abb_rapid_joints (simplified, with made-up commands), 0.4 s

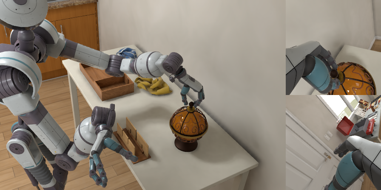R joints 30 -1 22 133 -63 -81 101, 489 -587 479, 69 -68 -25, -70 -72 0, 119, tips 21 -14 152, 30 130 154, 6 130 155. L joints 65 17 -42 85 29 -87 35, 831 31 303, -1 -2 -100, -100 9 1, 29, tips 22 -33 153, 33 -82 154, 9 -83 154. Torso joints 562. Base. Camera 558 -1369 1379, 1 80 -59, 100 1 2
T_ROB_R: MoveAbsJ [29.7,-0.9,22.0,133.3,-63.5,-81.3,101.2], v10, fine, tool0;
T_ROB_R: g_MoveTo 119.0;
T_ROB_R: Set_thumb [21.3,-13.6,151.9];
T_ROB_R: Set_index [29.9,129.6,153.6];
T_ROB_R: Set_middle [5.7,130.2,154.5];
T_ROB_L: MoveAbsJ [64.9,16.8,-42.2,85.2,28.9,-87.2,34.6], v10, fine, tool0;
T_ROB_L: g_MoveTo 28.8;
T_ROB_L: Set_thumb [22.0,-32.9,152.8];
T_ROB_L: Set_index [33.3,-81.7,154.0];
T_ROB_L: Set_middle [8.9,-82.5,154.4];
Set_torso [562.1];
Set_base [0.0,0.0,0.0];

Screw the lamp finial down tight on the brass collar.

T_ROB_R: MoveAbsJ [29.7,-1.0,21.8,133.5,-63.6,-81.3,101.2], v10, fine, tool0;
T_ROB_R: Set_thumb [21.2,-13.5,151.9];
T_ROB_L: MoveAbsJ [65.8,10.4,-43.3,82.1,11.3,-102.8,61.2], v80, fine, tool0;
T_ROB_L: g_MoveTo 20.9;
T_ROB_L: Set_thumb [21.0,-36.7,152.8];
T_ROB_L: Set_index [33.3,-77.7,154.6];
T_ROB_L: Set_middle [9.0,-78.3,154.0];
Set_base [0.2,-0.1,0.0];
